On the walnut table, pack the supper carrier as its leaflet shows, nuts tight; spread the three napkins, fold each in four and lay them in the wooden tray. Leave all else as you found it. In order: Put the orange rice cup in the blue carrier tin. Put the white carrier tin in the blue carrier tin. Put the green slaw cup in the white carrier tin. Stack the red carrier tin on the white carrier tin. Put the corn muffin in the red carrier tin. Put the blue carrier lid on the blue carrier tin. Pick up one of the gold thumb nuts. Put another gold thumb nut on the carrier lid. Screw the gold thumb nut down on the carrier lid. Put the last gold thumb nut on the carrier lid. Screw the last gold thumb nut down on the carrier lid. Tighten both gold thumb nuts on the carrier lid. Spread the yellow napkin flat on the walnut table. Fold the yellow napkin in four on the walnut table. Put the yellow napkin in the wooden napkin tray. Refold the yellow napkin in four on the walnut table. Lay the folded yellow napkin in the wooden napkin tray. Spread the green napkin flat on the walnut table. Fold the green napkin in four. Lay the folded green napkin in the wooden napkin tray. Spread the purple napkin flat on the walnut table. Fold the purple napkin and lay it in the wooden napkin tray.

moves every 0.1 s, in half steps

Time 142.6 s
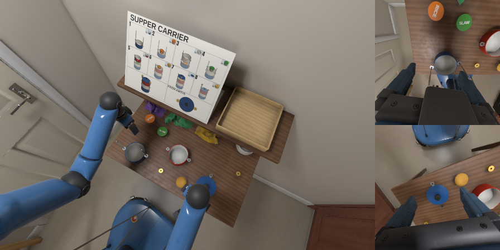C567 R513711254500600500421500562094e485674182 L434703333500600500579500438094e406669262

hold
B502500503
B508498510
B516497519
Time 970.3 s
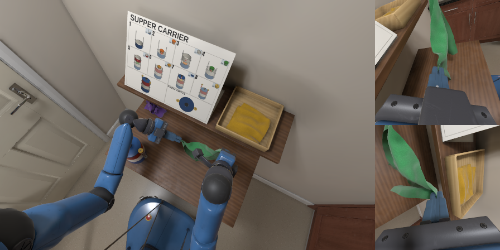C567 R540663293531574560534432565002e517682207 L497691312587545479459542419002e424683251

R483476512497510488500 L513522491487504494500
R483478512497510488500 L514520489485504495500
R482478511496510489500 L517520488485504495500
R482478511498510490500 L517520488486504496500
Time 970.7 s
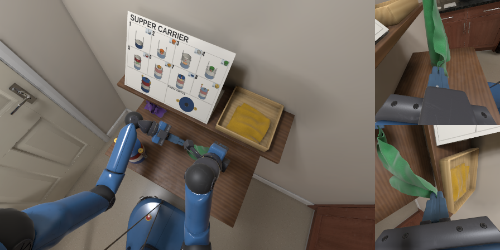C567 R536659295542572556533431564002e513679214 L500695310588539472458536417002e425683252

R483480512498510490500 L516518490486504496500
R483480512496510489500 L515516492487504494500
R484482510497508492500 L512514493489504495500
R487486509499506493500 L510512493491502496500
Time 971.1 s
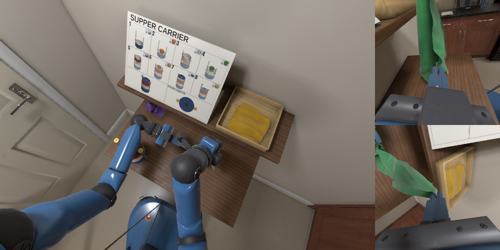C567 R532654298552570550533430563002e509676220 L504700308588532465456528415002e426682253

R491490505500504496500 L507508494494502499500
R495494502499502497500 L504504495496502500500
L504502497
L503500499500500500510
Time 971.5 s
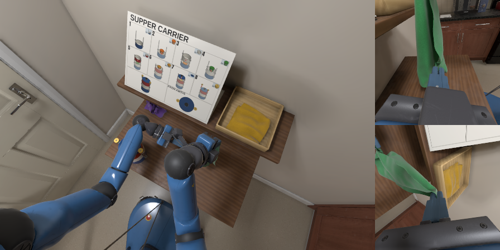C567 R531653299554568549532429563002e507676222 L505701307588530463455525414002e427682254

L500500500500500500507
hold
hold
hold
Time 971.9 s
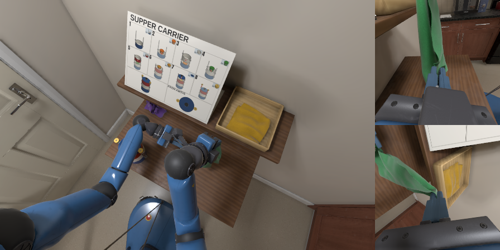C567 R531653299554568549532430563002e507676222 L505701307588529463455525414007e427682254

hold
L500498500500500500507
hold
hold
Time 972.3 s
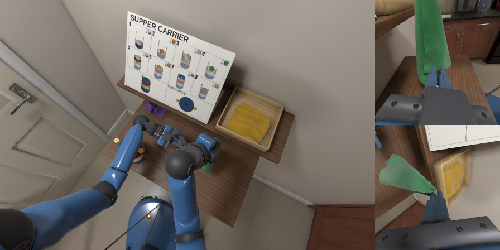C567 R531653299554568549532430563002e507676222 L505701307588529463455525414007e427682254

hold
hold
hold
L501500498500500500507
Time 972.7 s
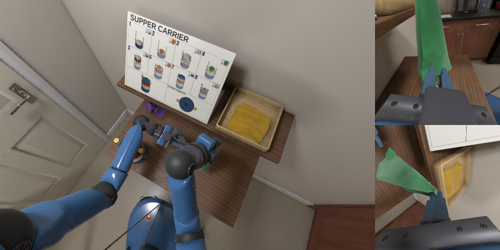C567 R531653299554568549532430563002e507676222 L505701307588529463455525414014e427682254

hold
L500500500500500500507
L498500499503500499500
L496500500504498500500
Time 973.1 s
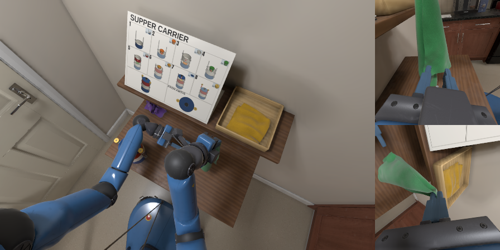C567 R531653299554568549532430563002e507676222 L505701307588530463455526414028e427682254

L492504498508498502500
L488506497513498501500
L485506495517496501500
L482508496520496500500
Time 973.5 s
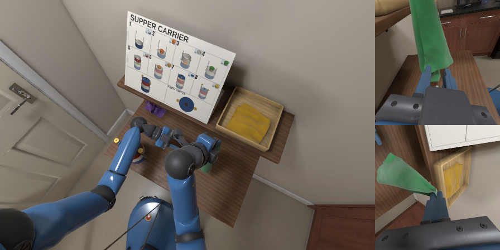C567 R531653299554569549532430563002e507676222 L503702307588534468457533416028e425683250

L482508496520496500500
L484506497519496502500
L485506495517496501500
L486506496515496500500
